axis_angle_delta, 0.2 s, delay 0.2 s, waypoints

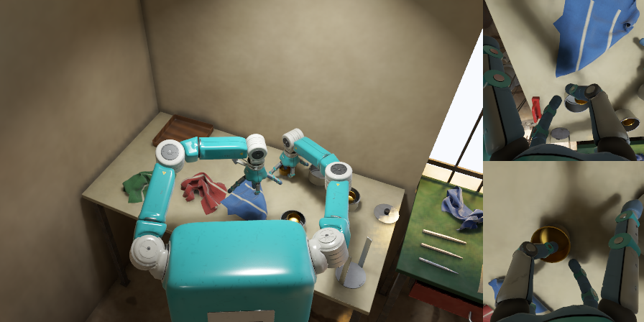R 641 -232 32, 12 2 -99, -95 -30 -12, 26, tips 0 -20 123, 93 0 112, 0 20 123, -93 0 112. L 397 -72 198, 0 0 -100, 98 18 0, 13, tips 0 13 123, 96 0 109, 0 -13 123, -96 0 109. Base. Camera -710 22 1460, 71 -3 -71, -4 -100 0

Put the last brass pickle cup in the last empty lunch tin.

right position: 0.1 0.0 -0.2; rotation: -0.35 -0.92 -0.17 0.1; gripper: 2.6; thumb: 0.0 0.0 0.0; index: 0.3 0.0 -0.3; middle: 0.0 0.0 0.0; ring: -0.3 0.0 -0.3
left position: 0.0 0.0 0.0; gripper: 1.2; thumb: 0.0 -0.1 0.0; index: 0.0 0.0 0.0; middle: 0.0 0.0 0.0; ring: 0.0 0.0 0.0
base: 0.0 0.0 0.0
